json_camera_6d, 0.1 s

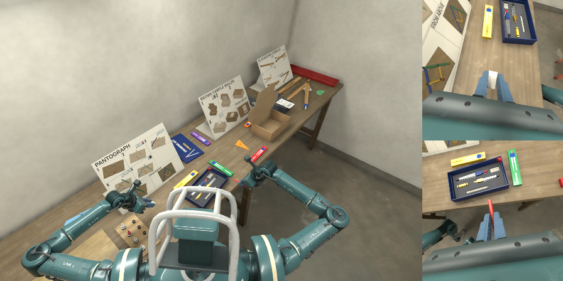R 149 204 1225, -43 40 81, 61 -54 59, 8. L -288 297 1197, 48 27 83, 68 48 -55, 19. Base. Camera 1112, 0 -75 -67
{"right": {"position": [0.149, 0.204, 1.225], "rotation": [-0.668, -0.744, 0.010, 0.605, -0.536, 0.588], "gripper": 0.008}, "left": {"position": [-0.288, 0.297, 1.197], "rotation": [0.552, -0.833, -0.048, 0.680, 0.482, -0.553], "gripper": 0.019}, "base": [0.000, 0.000, 0.000]}

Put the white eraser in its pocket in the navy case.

{"right": {"position": [0.130, 0.202, 1.230], "rotation": [-0.738, -0.670, -0.073, 0.474, -0.592, 0.652], "gripper": 0.008}, "left": {"position": [-0.288, 0.297, 1.198], "rotation": [0.552, -0.833, -0.047, 0.680, 0.482, -0.553], "gripper": 0.015}, "base": [0.000, 0.000, 0.000]}
